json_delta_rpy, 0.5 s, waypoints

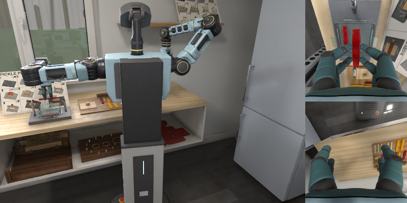R 348 -218 317, 0 0 -100, 0 100 0, 112, tips 19 -66 131, 19 66 131, -19 66 131, -19 -66 131. L 349 555 142, 0 0 -100, 98 22 0, 16, tips 19 16 131, 19 -16 131, -19 -16 130, -19 16 130. Base. Camera -1055 109 656, 91 -16 -38, -17 -99 1

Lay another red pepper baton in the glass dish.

{"right": {"position": {"x": -0.1, "y": 0.3, "z": 0.1}, "rotation": {"roll": 0.0, "pitch": -0.1, "yaw": 0.0}}, "left": {"position": {"x": -0.1, "y": -1.0, "z": -92.6}, "rotation": {"roll": -0.2, "pitch": -0.5, "yaw": 0.4}, "grip": 0.01, "thumb": {"thumb_x": 0.0, "thumb_y": -4.4, "thumb_z": -1.5}, "index": {"index_x": 0.0, "index_y": 7.6, "index_z": -2.7}, "middle": {"middle_x": 0.0, "middle_y": 5.0, "middle_z": -1.6}, "ring": {"ring_x": 0.0, "ring_y": -4.8, "ring_z": -1.7}}, "base": {"forward": -0.2, "left": 0.1, "turn_left": 0.0}}
